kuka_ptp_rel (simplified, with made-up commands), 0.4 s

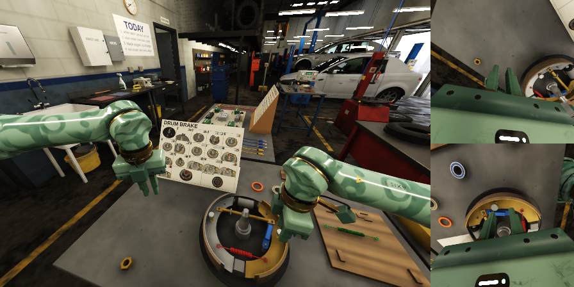R joints 89 32 -82 116 -135 119 135, 403 -99 1003, 0 0 -100, -100 2 0, 28. L joints 118 64 -102 125 -114 110 -127, 387 272 1069, 1 0 -100, 46 -89 1, 16. Torso joints 335. Base. Head 14 31. Camera 155 22 1395, 83 21 -51, 25 -97 0

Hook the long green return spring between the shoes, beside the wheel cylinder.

R: PTP_REL {A1 -0.21, A2 12.25, A3 -1.55, A4 -5.37, A5 1.71, A6 -4.46, A7 -14.20}
